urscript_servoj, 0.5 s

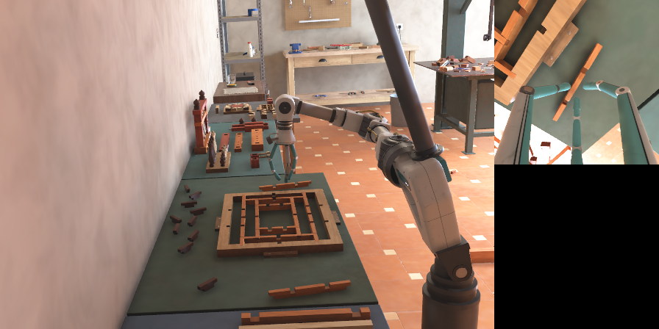R joints 117 96 -80 94 -90 105 -103, 464 -572 42, 4 1 -100, 18 -98 0, 30, tips 0 -21 199, 19 11 199, -18 11 199. Torso joints 122. Base. Camera 548 1380 710, 3 -96 -29, -100 -1 -6
servoj([2.0351, 1.6742, -1.3882, 1.6357, -1.5637, 1.8364, -1.7932])
rq_move(211)
set_thumb([0.000, -0.021, 0.199])
set_index([0.019, 0.011, 0.199])
set_middle([-0.018, 0.011, 0.199])
set_torso([0.122])
set_base([0.000, 0.000, 0.0000])

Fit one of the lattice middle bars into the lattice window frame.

servoj([1.9899, 1.6964, -1.4246, 1.6572, -1.5613, 1.7542, -1.7930])
rq_move(208)
set_thumb([0.000, -0.022, 0.199])
set_index([0.020, 0.012, 0.199])
set_middle([-0.020, 0.011, 0.199])
